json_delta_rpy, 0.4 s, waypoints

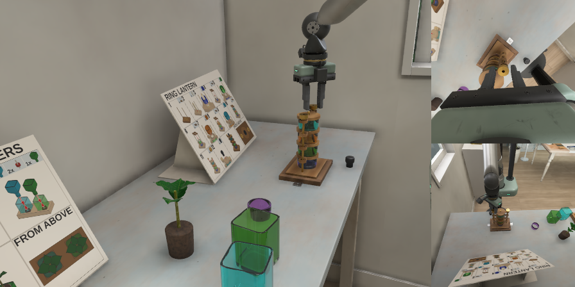R 463 -43 197, 0 0 -100, -73 -68 0, 33. Base. Camera 211 1046 489, 45 -83 -34, -89 -46 -6

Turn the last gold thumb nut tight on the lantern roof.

{"arm": {"position": {"x": 0.0, "y": -1.0, "z": 0.0}, "rotation": {"roll": 0.0, "pitch": 0.2, "yaw": 50.8}}, "base": {"forward": 0.0, "left": -0.4, "turn_left": 0.0}}
